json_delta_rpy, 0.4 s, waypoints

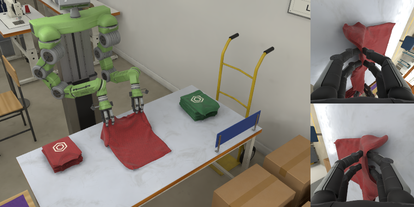R 447 -47 129, 54 -11 -83, -84 3 -55, 0, tips 20 -4 148, 18 11 148, -18 7 148, -18 -7 148. L 446 174 131, 52 -23 -82, 84 -7 54, 0, tips 19 5 147, 18 -10 146, -18 -8 147, -18 8 148. Base. Camera 1839 -696 1322, -67 48 -57, 59 81 -1

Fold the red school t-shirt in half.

{"right": {"position": {"x": 24.4, "y": -4.1, "z": 0.1}, "rotation": {"roll": 0.0, "pitch": -0.1, "yaw": 0.0}, "thumb": {"thumb_x": -1.9, "thumb_y": 33.7, "thumb_z": -23.8}, "index": {"index_x": 0.0, "index_y": -47.3, "index_z": -35.9}, "middle": {"middle_x": 0.0, "middle_y": -45.5, "middle_z": -36.5}, "ring": {"ring_x": 0.0, "ring_y": 45.1, "ring_z": -36.1}}, "left": {"position": {"x": 23.6, "y": -4.3, "z": -0.4}, "thumb": {"thumb_x": 0.1, "thumb_y": -32.5, "thumb_z": -23.3}, "index": {"index_x": 0.0, "index_y": 42.8, "index_z": -31.0}, "middle": {"middle_x": 0.0, "middle_y": 43.7, "middle_z": -32.8}, "ring": {"ring_x": 0.0, "ring_y": -46.7, "ring_z": -37.8}}, "base": {"forward": -20.7, "left": 3.9, "turn_left": -0.1}}
